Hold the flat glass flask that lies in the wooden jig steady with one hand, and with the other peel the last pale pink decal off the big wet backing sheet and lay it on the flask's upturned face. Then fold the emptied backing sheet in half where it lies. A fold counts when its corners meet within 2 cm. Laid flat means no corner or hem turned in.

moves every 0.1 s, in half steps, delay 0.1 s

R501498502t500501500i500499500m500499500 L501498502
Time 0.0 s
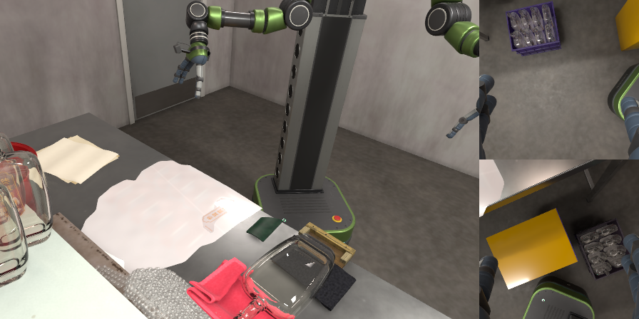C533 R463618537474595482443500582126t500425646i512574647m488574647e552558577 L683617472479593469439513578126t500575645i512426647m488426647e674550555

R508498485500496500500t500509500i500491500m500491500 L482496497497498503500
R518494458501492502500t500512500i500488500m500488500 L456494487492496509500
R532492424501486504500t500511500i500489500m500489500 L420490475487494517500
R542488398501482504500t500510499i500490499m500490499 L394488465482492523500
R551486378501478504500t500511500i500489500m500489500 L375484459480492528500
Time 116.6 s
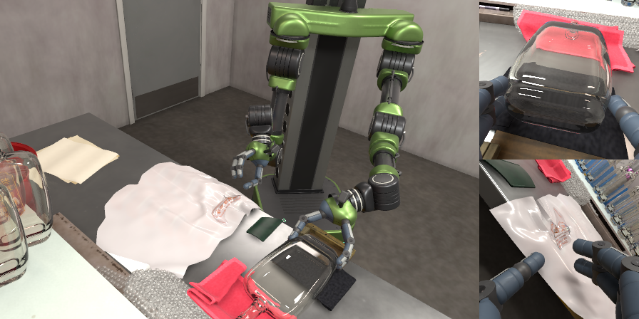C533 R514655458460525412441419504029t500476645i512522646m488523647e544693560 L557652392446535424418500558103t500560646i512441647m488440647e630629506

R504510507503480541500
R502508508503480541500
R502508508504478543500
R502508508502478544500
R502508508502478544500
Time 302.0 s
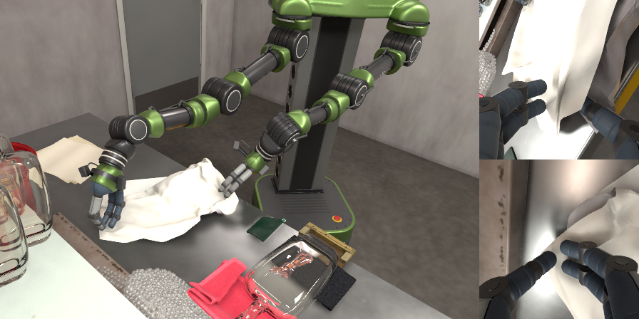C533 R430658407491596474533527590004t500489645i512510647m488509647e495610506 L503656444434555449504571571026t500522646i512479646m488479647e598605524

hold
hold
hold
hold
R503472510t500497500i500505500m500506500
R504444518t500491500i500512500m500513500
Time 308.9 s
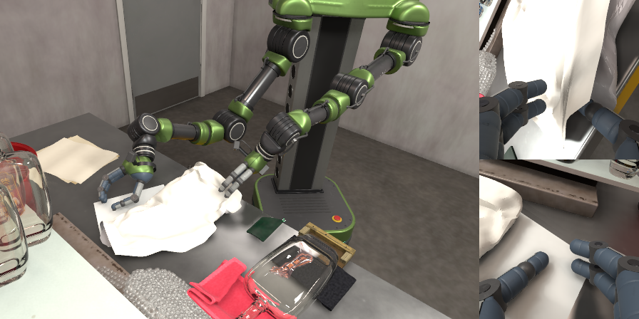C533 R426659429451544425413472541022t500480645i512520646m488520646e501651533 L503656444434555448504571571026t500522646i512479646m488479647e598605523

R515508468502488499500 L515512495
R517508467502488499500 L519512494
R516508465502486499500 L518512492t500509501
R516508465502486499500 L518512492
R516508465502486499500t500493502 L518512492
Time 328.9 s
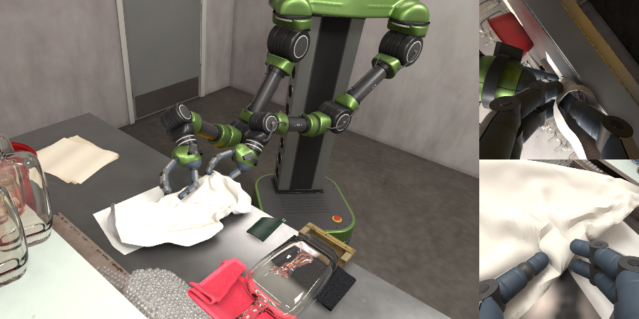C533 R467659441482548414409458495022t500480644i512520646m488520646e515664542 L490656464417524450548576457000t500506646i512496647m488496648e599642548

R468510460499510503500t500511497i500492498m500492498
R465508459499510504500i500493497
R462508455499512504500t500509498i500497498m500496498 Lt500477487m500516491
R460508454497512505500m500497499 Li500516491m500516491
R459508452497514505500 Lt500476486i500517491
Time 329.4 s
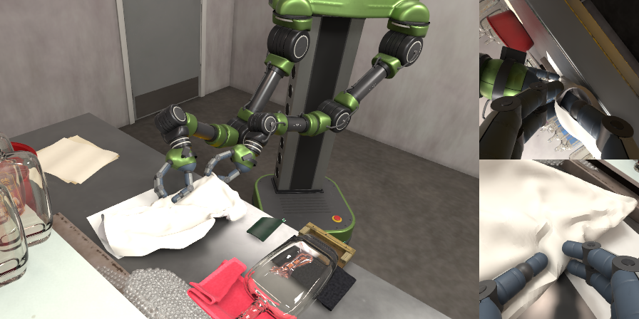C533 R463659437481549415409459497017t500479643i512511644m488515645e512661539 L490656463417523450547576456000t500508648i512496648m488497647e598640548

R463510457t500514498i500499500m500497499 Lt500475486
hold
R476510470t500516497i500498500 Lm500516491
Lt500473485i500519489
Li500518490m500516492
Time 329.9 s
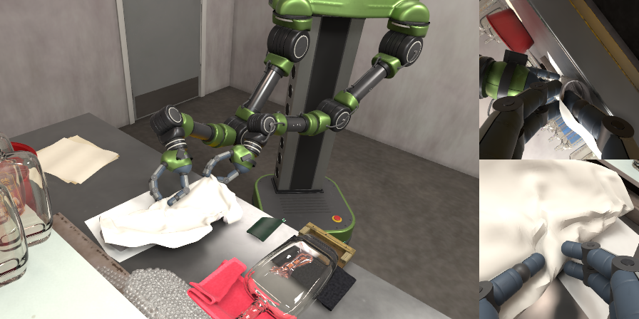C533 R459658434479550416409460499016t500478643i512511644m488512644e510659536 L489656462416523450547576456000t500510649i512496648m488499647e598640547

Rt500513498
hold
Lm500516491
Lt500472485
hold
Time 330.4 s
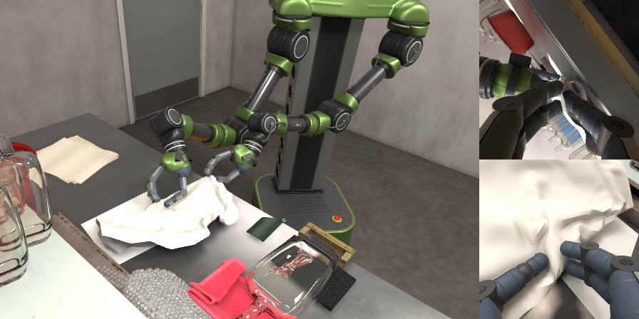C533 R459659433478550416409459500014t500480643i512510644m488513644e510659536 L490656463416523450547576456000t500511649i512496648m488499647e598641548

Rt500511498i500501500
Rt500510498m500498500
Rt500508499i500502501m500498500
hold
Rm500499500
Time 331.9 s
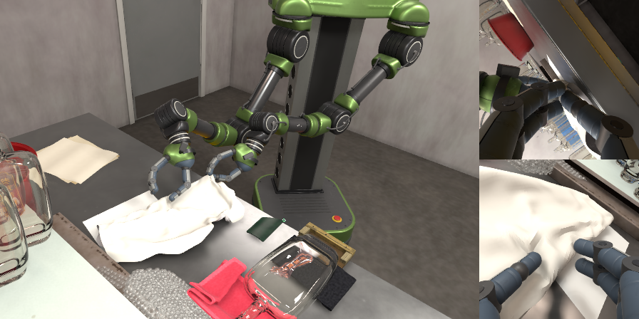C533 R461652435476548416410457502034t500473646i512524647m488524647e511659536 L491656465416524451548576456000t500509648i512498647m488498647e599643549

R496422501500506500500
R496426501500506500500
R496446501
hold
hold
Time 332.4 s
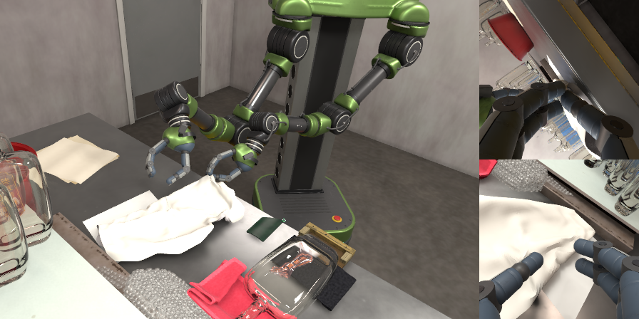C533 R460639435473548417410457505032t500475645i512524647m488524647e508655533 L491656465416524451548576456000t500509648i512498647m488498647e599643549

hold
hold
R475504495498498494500t500504500i500496500m500495500
R448512490496496489500
R414520482496492480500t500504500i500496500
R398526477494490477500t500503499i500497499m500497499
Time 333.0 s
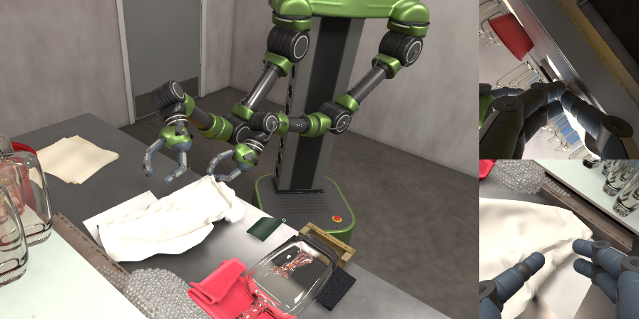C533 R457639434475548416409459504027t500477645i512521647m488521647e505653532 L491656465416524451548576456000t500509648i512498647m488498647e599643549

R405528479495492478500t500502500i500499500m500499500
R427532484494494483500t500503499i500497499m500497499
R455532490496496489500t500506498i500495498m500494498
R473534494496496495500t500500501i500500501m500501500
R484534497t500498501i500502501m500502501
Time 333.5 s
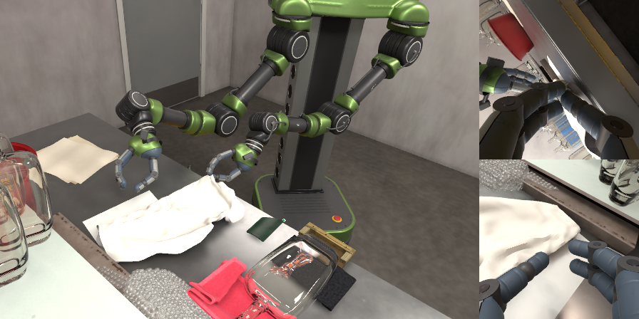C533 R440645429486548413404472500018t500482644i512517646m488517646e494643530 L491656465416524451548576456000t500509648i512498647m488498647e599643549

R491536497498496501500
R495536497498498501500
R497538499498498501500
R499538498496498501500
R500538500
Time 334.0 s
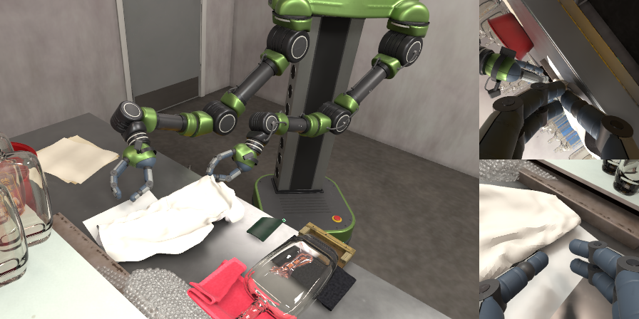C533 R438653428488547412404473498021t500480645i512519647m488519647e493642530 L491656465416524451548576456000t500509648i512498647m488498647e599643549

R499536498498496501500
R498534501498496501500
R500524500
hold
R505510496 L506500504
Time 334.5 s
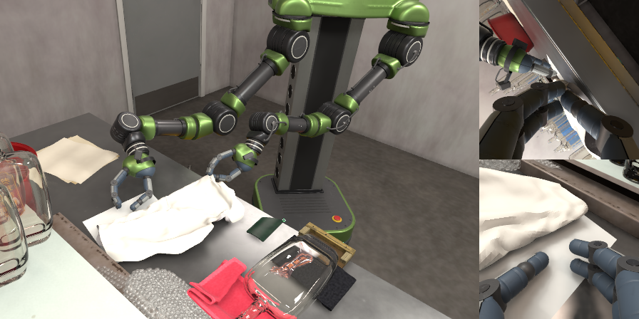C533 R437659428490545411404472496021t500481645i512519647m488519647e492642530 L491656465416524451548576456000t500509648i512498647m488498647e599643549

R510510491502498499500t500498501 L509502508
R516510484 L512502511
R518508479t500496502 L513502513
R522508478502496499500t500495502 L513502515
R522508478t500493503 L513502515
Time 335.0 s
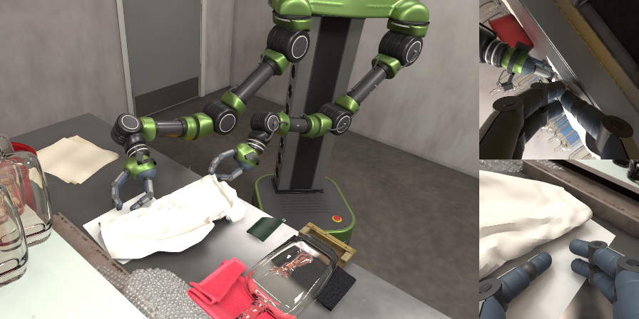C533 R439660426491544411404472496018t500484644i512519647m488520647e493641530 L492656466416524451548576456000t500509648i512498647m488498647e601645550

R523508480502496499500 L513502515
R521508481502496499500t500492503 L513502513
R521508481t500491503m500499499 L513500513
R521508481502496499500t500490503 L514502512
R518508484t500489503
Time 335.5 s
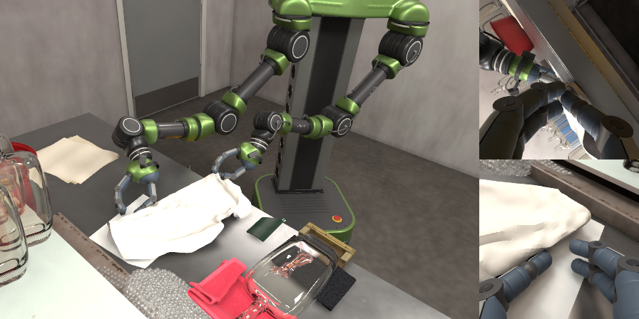C533 R442660422494544411404473493018t500484645i512519647m488519647e493640527 L495657469416524451548576456000t500509648i512498647m488498647e603648552

hold
Rt500488502
hold
Rt500488502
Rt500488503m500500501
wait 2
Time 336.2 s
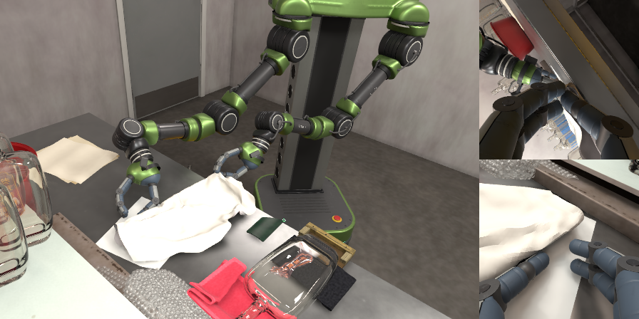C533 R444659420495544410404473492021t500480645i512519647m488519647e494639526 L496657470416524451548576456000t500509648i512498647m488498647e604649553

R499482509t500484502i500504500m500504500 Lt500476486i500514492m500515492
R494454519503500501500t500483502 Lt500488492i500503496m500503496
R493426538501498508500 L503498503t500506497i500487499m500487499
R498410558499498515500t500500499 L506496506t500515498i500480500m500479500
R512418582498496526500t500509499 L515496514t500518499i500479501m500478501
R524436599499494536500t500510499 L524496522t500512500i500487501m500486501
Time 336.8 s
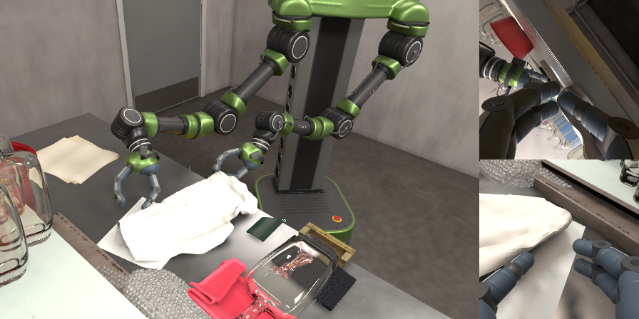C533 R443651424494545411405470491040t500465647i512523647m488523647e493640528 L496657470416524451548576456006t500513645i512489646m488489646e604650553

R532452610499492542500t500507499 L534498527t500505500i500495500m500495500
R537458614498492547500 L538496527501500502500
R537462612498492545500 L543498522506498504500
R531470589497494537500t500501500 L542496514511496507500
R519482553 L532498507
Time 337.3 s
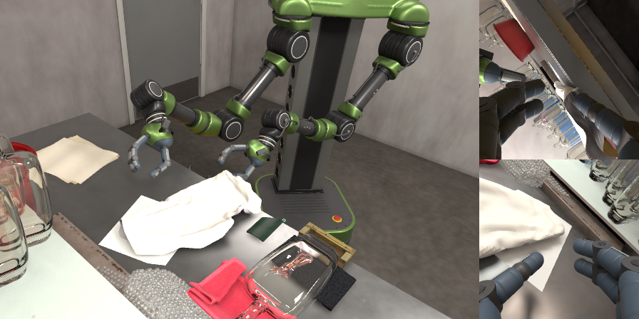C533 R448640445486541410417445488031t500475646i512523647m488523647e499653538 L502657474416524451547577457031t500524645i512477647m488477646e609655556

L518498503506498504500
hold
hold
R501498504
hold
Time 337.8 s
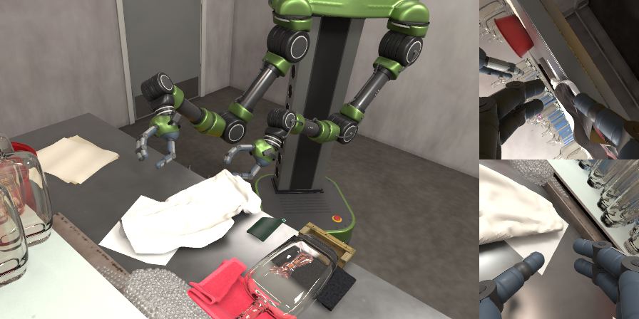C533 R450638451484539409423437487030t500476646i512523647m488523647e502656541 L506657475416524450546580461031t500525645i512477646m488477646e611657557

hold
R504500507487498506500t500505500i500496500m500495500 L522500489511496507500t500497500i500503500m500503500
R506502511475498514500t500503499i500498499m500497499 L543502476522494516500t500496499i500503499
R507504515464496520500t500507498i500495499m500494499 L562504463531490524500t500498500i500503500
R509504516463496523500t500502500i500499500m500499500 L569506459534490527500t500496499i500504499m500503499
R515504520471494522500t500505498i500496499m500496499 L570506458534490527500t500490497i500508498m500508498
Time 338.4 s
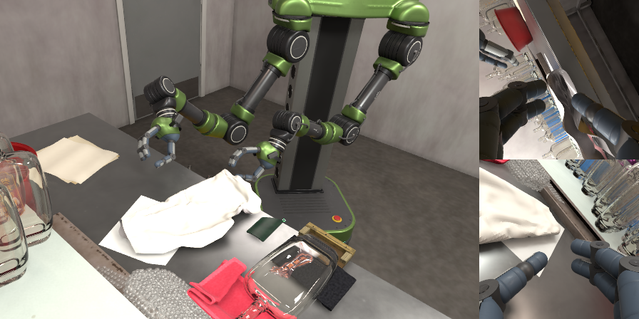C533 R450638452483529406427432493023t500480645i512520646m488519646e505660545 L511657472416523450541586470025t500522645i512479646m488479646e614658555

R522504529483494525500t500499501i500499501m500500501 L570506456534490527500t500499500i500501500m500501500
R538504538493494532500t500502500i500498500m500498500 L570506458534490527500t500495499i500504499m500505499
R549506547502494537500t500498502i500500501m500501501 L570506458534488527500t500505502i500496501m500496501
R557508553505494541500t500499501 L569504459533490525500i500497501m500497501
R560506556507494542500m500501500 L562504463531490524500
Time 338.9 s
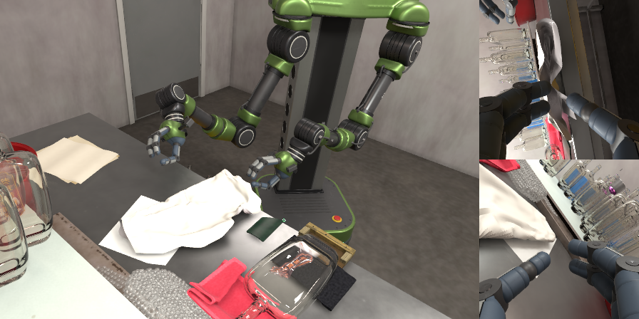C533 R455639458483514402441419499018t500482645i512518646m488517646e513667552 L524659463416519449525597495016t500516644i512484645m488484645e623661551

R563508557508494544500 L543504476
R563508557508494544500 L523502488511496509500
R563508557508494544500
R561506558508494544500
R561506558508494544500
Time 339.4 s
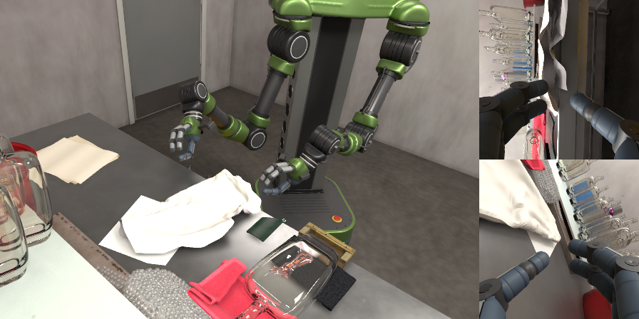C533 R468641469483514402468406492020t500481646i512518647m488518647e525673559 L532660458417518448515598509023t500521645i512481646m488480646e627662549

R563508557508494544500 L501498502
R562510554508494544500
R564512548507494542500
R567516539505494536500
R573524529503496528500
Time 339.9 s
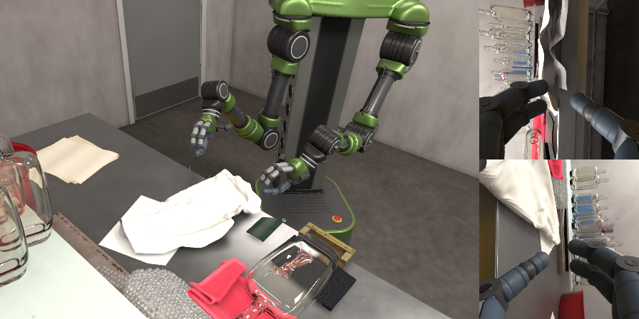C533 R480643480483514403498401486020t500481646i512518647m488518647e539677569 L532660458417518447515598510023t500521645i512481646m488480646e627662549

R583536511502498518500
R593548495
R591548487
R575542486
R548526493
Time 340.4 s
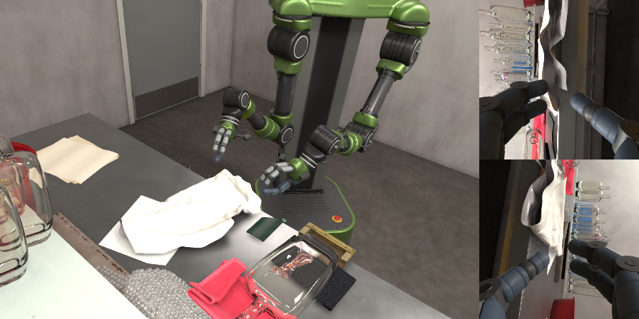C533 R496651481482514403511402484020t500481646i512518647m488518647e556678582 L532660458417518447515598510023t500521645i512481646m488480646e627662549

hold
R509504501
R504500501
hold
hold
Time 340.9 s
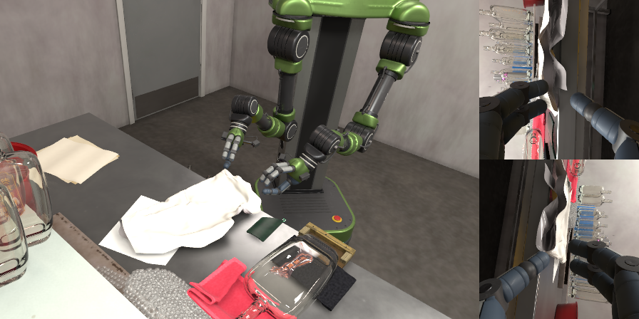C533 R502655480482513402511402484020t500481646i512518647m488518647e559677588 L532660458417518448515598510023t500521645i512481646m488480646e627662549

R508500491 L493510498492498513500
R515500480 L484520495483494525500
R517500474 L476530491477490533500
R513500470 L475528489476488535500
R506500473 L475524487480492530500
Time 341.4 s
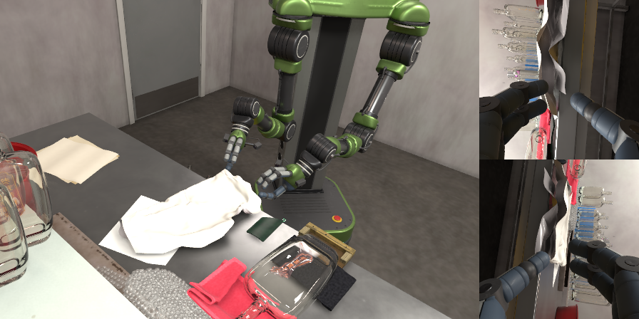C533 R504655477483514402511402484020t500481646i512518647m488518647e558677587 L530663456417503444503600502023t500521645i512481646m488480646e628664552

R498500475 L477516487487494519500
R493500479 L476506485
R491498480 L475500483497498503500
R489498480 L475498481
R489498480 L475498483
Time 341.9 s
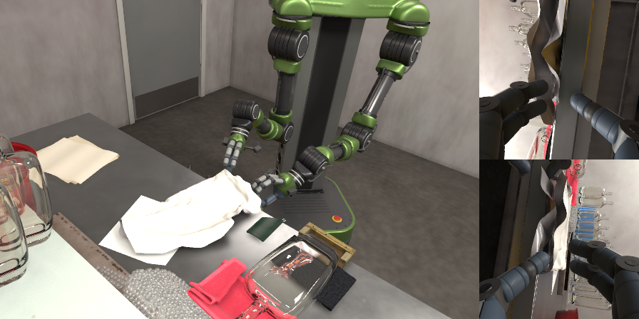C533 R503655472483514402511402484020t500481646i512518647m488518647e555678584 L524665453420490441492600494023t500521645i512481646m488480646e627663552

L484498489
hold
hold
hold
L501498502
hold
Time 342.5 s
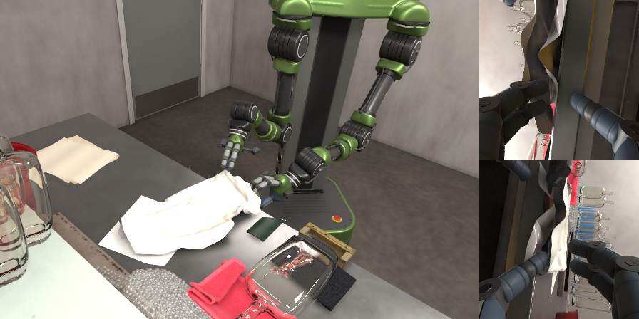C533 R502655470483514402511402484020t500481646i512518647m488518647e553678581 L522665451420490441492600494023t500521645i512481646m488480646e624661550

R500500500t500506500i500495500m500495500 Lt500496500i500504500m500504500
L501496502
R502502499t500506500i500495500m500495500 L501494502t500496500i500504500m500504500
R502502499t500506500i500495500m500495500 L501492502t500496500i500504500m500504500
R502504499t500506500i500495500m500495500 L500492500t500496500i500504500m500504500
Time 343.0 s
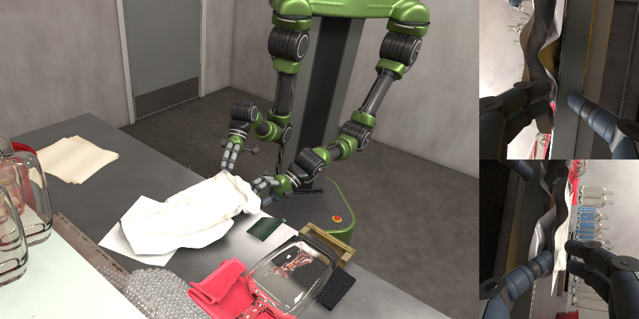C533 R502656469483514402511402484010t500487646i512514647m488514647e553678581 L521665451420490441492600494016t500517645i512484646m488484646e624661550

R500502500t500506500i500495500m500495500 Lt500496500i500504500m500504500
R500502500t500506500i500494500m500495500 L500494500t500496500i500504500m500504500
R500502500t500506500i500494500m500495500 L501494502t500496500i500504500m500504500
R500502500t500506500i500494500m500495500 Lt500496500i500504500m500505500
Ri500493499m500494500 L503494501t500496500i500504500m500505500
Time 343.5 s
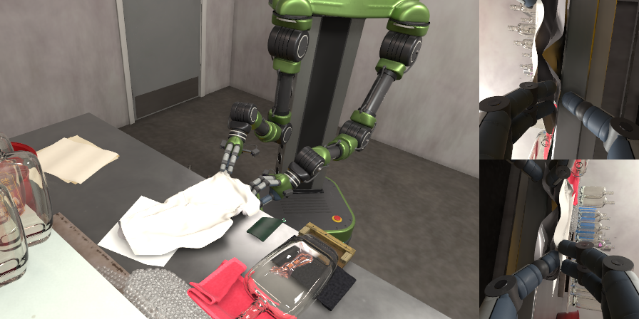C533 R502656469483513402511402484000t500494646i512507647m488507647e553678581 L521664450420490441492600494005t500511645i512489646m488489646e624661549

Rt500503499m500493499 Lt500496500i500504500m500505500
Rt500508496i500493497m500495497 Lt500496500i500505500m500505500
Rt500513493i500489495m500490495 Lt500496500i500505500m500505500
Rt500519490i500485493m500487493 Lt500495500i500505500m500505500
Rt500519490i500485493m500486493 L503498501t500494500i500505500m500505500
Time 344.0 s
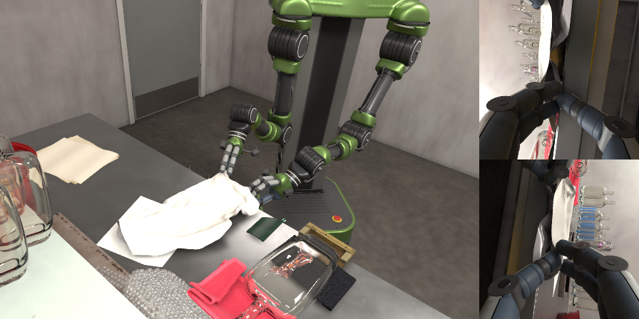C533 R501657469483513402511402484000t500495647i512505648m488506648e553678581 L521664450420490441492600494000t500507646i512494647m488494647e624661549

R499500503t500518490 L506498498t500493497i500505498m500506497
R497500505 L510496497t500487493i500511495m500512494
R496500506 L511496496t500481490i500515493m500516492
R496500506 L513496496
R496500506 L513496494t500482491
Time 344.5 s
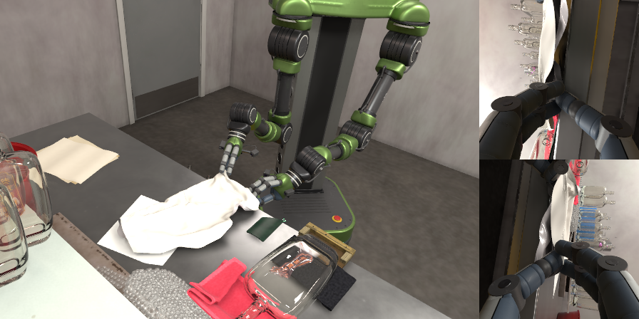C533 R501657469483513402511402484000t500496646i512504648m488505647e553678581 L522663450420490441492600494000t500505646i512497647m488497647e624661549

R496502506 L513496494
R496502508 L515496493
hold
R497498505500500500500 L510498497
hold
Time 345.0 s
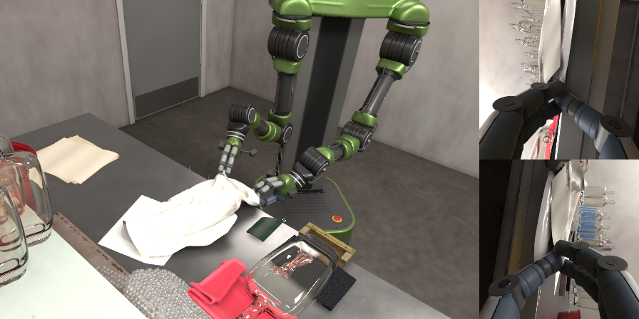C533 R500658470483514402511402484000t500496646i512504648m488505647e554678582 L524663449419490442492600494000t500505646i512498647m488498647e625661549

hold
hold
hold
hold
hold
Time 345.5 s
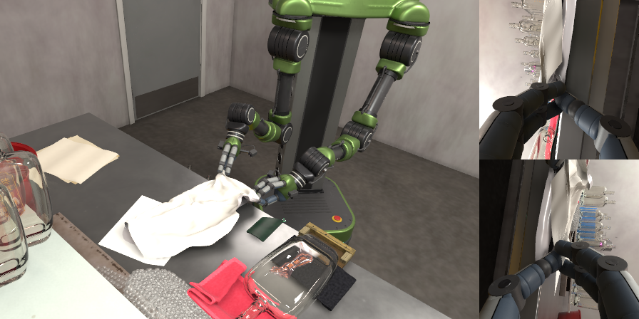C533 R500658470483514402511402484000t500496646i512504647m488505647e554678581 L525663448420490442492600494000t500505646i512498647m488498647e626661549

hold
hold
hold
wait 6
L506496498
L508496498
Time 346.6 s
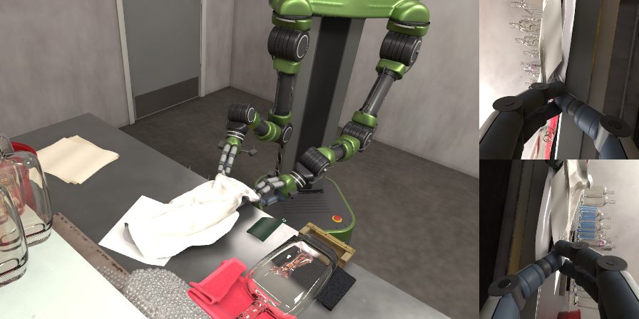C533 R500658470483514402511402484000t500496646i512504647m488505647e554678581 L525663448420490441492600494000t500505646i512498647m488498647e626661549

L511494494
L511494494
L511494494
hold
L506496498
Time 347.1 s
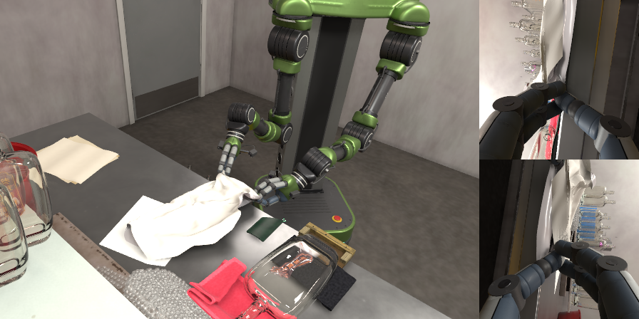C533 R500658470483513402511402485000t500496646i512504647m488505647e554678581 L526663447419490442492600494000t500505646i512498647m488498647e626661548

hold
hold
hold
hold
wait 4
R503498501
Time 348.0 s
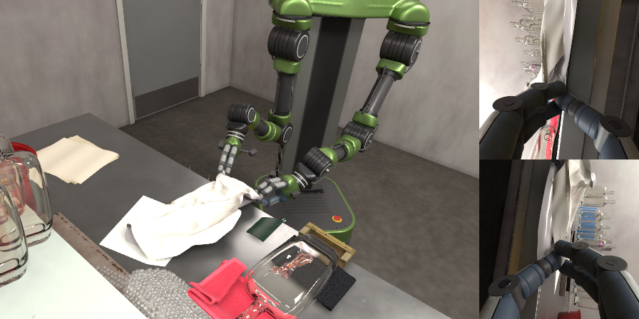C533 R500657470483513402511402485000t500497646i512504647m488505647e554678581 L526663447419490442492600494000t500505646i512498647m488498647e626661548

R504496501t500513493i500490495m500490495
R506494500t500501497i500500498m500499498
R506492500t500490499i500510499m500508499
R506494498t500487500i500512500m500510500
R504494501t500487500i500513500m500511500
R505496503t500492500i500507500
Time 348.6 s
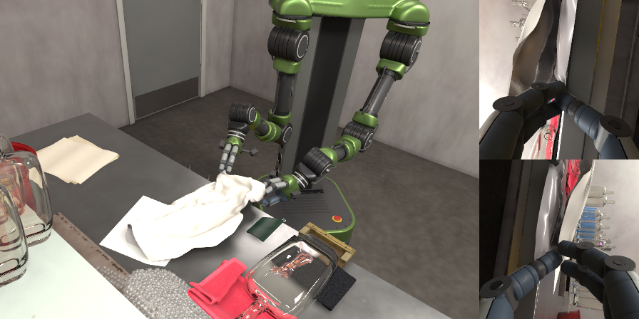C533 R501657469483514402511402484004t500489645i512510646m488510646e553678581 L527662447420490441492600494000t500505646i512498647m488498647e626661548

R505496509t500496500i500502500m500502500
R507498516
R511500526
R512500536t500501500
R512498542
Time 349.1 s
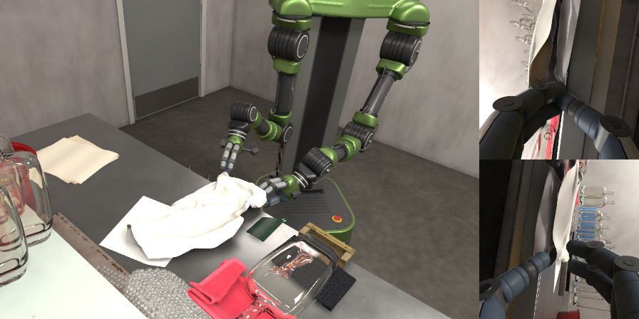C533 R502657471483514402511402484017t500482645i512516646m488516646e555678583 L527662447420490441492600494000t500505646i512498647m488498647e626661548

R510498545
R510496543t500501500
R508498531
R504496518
hold
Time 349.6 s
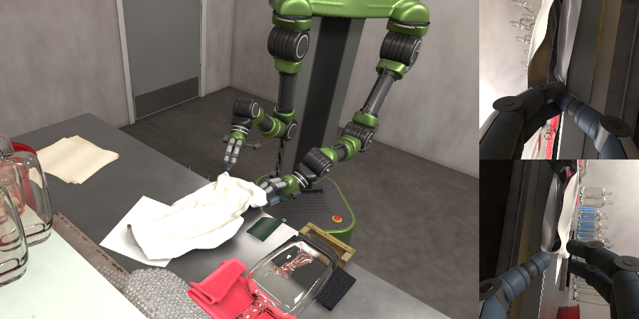C533 R503657479483514402511402484016t500483645i512516646m488516646e560677589 L527662447420490441492600494000t500505646i512498647m488498647e626661548

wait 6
Lt500483491
L501500502t500487493i500509495m500510495
Lt500499497i500499498m500499498
L503502501t500509499i500489499m500489499
Lt500512500i500487500m500487500
